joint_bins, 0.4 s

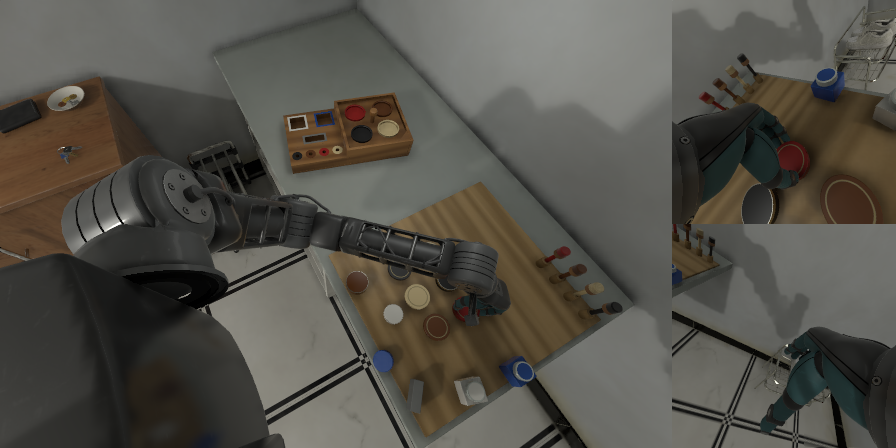R joints -54 54 47 131 58 -57 14, 367 -466 928, 0 0 -100, 100 0 0, 96, tips 15 -12 123, 21 106 124, 4 106 125, -13 107 122. L joints 21 21 -38 100 23 -74 21, 516 83 797, -15 -1 -99, -93 35 13, 44, tips 14 -15 124, 24 -74 125, 6 -73 125, -10 -42 57. Torso joints 356. Base. Head 72 64. Camera 179 59 1499, 14 42 -90, 95 -31 0

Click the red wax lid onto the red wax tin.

128 128 128 128 128 128 128 255 128 128 128 128 128 128 128 128 128 128 128 128 114 137 127 152 107 141 137 135 129 130 128 129 124 128 128 123 128 128 129 129 129 128 128 128 128 128
